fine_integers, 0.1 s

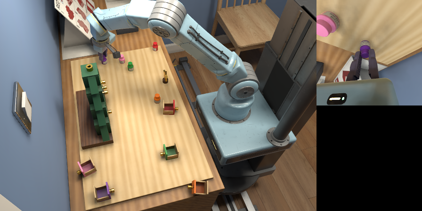R 559 -311 853, 10 -9 -99, 68 73 0, 18. Camera 552 618 1678, -16 -59 -79, -97 25 0
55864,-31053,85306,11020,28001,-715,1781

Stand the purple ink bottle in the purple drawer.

55866,-31048,85406,11026,28001,-718,1416
